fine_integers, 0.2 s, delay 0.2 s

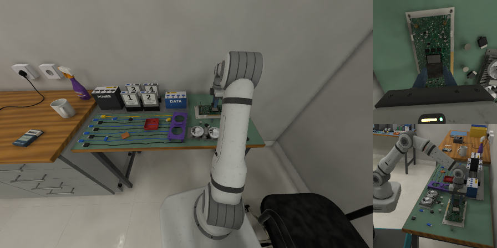R 616 -220 75, 1 0 -100, -98 21 -1, 39. Camera 2 130 590, 67 -17 -72, -24 -97 0
61575,-22028,7543,-19717,24376,-120,3914

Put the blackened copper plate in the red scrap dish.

61043,-13341,10234,-19723,24380,-93,74
